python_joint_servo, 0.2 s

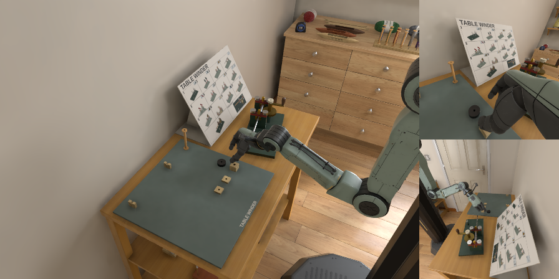R joints 12 -4 116 -19 -69 67, 580 -148 71, 48 15 -87, 34 -94 2, 31, tips 19 21 149, 20 91 150, 8 53 89, -13 48 80. Torso joints 675. Base. Camera 332 761 976, 26 -70 -66, -94 -34 -2
arm.servo_j([0.217, -0.066, 2.030, -0.335, -1.203, 1.172])
arm.gripper.move(0.031)
arm.move_thumb(0.019, 0.021, 0.149)
arm.move_index(0.020, 0.091, 0.150)
arm.move_middle(0.008, 0.053, 0.089)
arm.move_ring(-0.013, 0.048, 0.080)
torso.move(0.675)
base.move(0.000, 0.000, 0.000)

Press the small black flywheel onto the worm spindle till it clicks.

arm.servo_j([0.215, -0.066, 2.024, -0.337, -1.198, 1.176])
arm.move_index(0.019, 0.091, 0.150)
arm.move_middle(0.008, 0.053, 0.090)
